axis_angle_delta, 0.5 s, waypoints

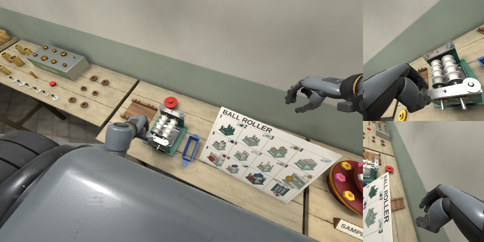R 522 -216 1148, 0 -1 -100, 78 62 0, 21, tips 17 28 123, 25 66 125, 6 65 125, -13 40 67. L 322 285 943, 1 0 -100, -95 -32 -1, 17, tips 17 -28 123, 25 -60 124, 6 -63 124, -13 -40 59. Base. Head 22 60. Camera 112 24 1549, 46 18 -87, 37 -93 0

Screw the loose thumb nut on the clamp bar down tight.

right position: 0.0 0.0 0.0; gripper: 2.1; thumb: 0.0 0.0 0.0; index: 0.0 0.0 0.0; middle: 0.0 0.0 0.0; ring: 0.0 0.0 0.0
left position: 0.0 0.1 0.0; rotation: 0.03 0.01 -1.00 13.8; gripper: 0.2; thumb: 0.5 -4.1 -2.0; index: -0.2 2.0 -0.9; middle: 0.0 2.2 -1.1; ring: 0.0 -0.1 -0.2
base: 0.0 0.0 0.0
